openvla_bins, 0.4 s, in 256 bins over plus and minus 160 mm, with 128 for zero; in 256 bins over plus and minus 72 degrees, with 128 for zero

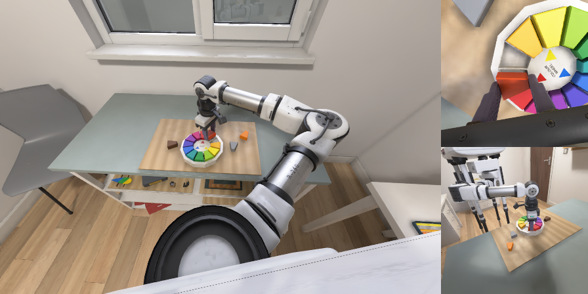R -50 -62 673, 0 62 78, -55 65 -52, 42. Camera 554, 0 -62 -79

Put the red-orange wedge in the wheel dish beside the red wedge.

128 132 134 128 128 128 135
